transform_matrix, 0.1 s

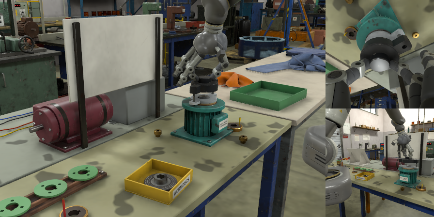R 625 215 226, 33 -3 -95, 8 100 0, 41, tips 0 -34 175, 30 98 175, 0 31 178, -30 99 175. Camera -474 720 495, 91 -29 -31, -30 -95 1
matrix: -0.942 0.082 0.325 0.625 0.078 0.997 -0.027 0.215 -0.326 0.000 -0.945 0.226; gripper: 0.041; thumb: 0.000 -0.034 0.175; index: 0.030 0.098 0.175; middle: 0.000 0.031 0.178; ring: -0.030 0.099 0.175

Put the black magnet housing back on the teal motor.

matrix: -0.942 0.082 0.327 0.624 0.078 0.997 -0.026 0.214 -0.328 0.001 -0.945 0.225; gripper: 0.026; thumb: 0.000 -0.002 0.164; middle: 0.000 -0.016 0.155
